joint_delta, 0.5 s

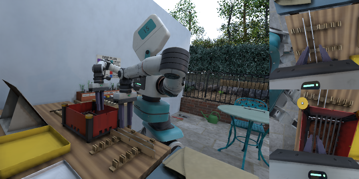R joints 112 25 -103 106 -66 76 -45, 387 -40 123, -8 12 -99, 86 50 0, 16. L joints 121 51 -111 137 -72 84 19, 288 205 108, -5 9 -99, 88 48 0, 45. Torso joints 291. Base. Camera 500 822 387, -37 -92 -14, -93 36 7

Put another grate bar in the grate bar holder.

R457489453512442442513484 L500500500500499500500500 B500500500
